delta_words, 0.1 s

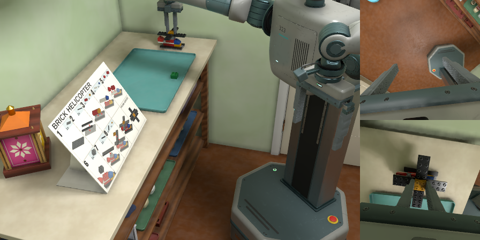R -87 863 1982, 0 100 1, 95 1 -31, 31. L 334 652 807, 0 100 0, -51 0 86, 128. Base. Camera 1757, -3 60 80, 100 5 0

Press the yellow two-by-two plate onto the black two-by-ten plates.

R up 2 tipnear 1 close 31 L left 2 up 1 away 2 tipaway 0 B500500500
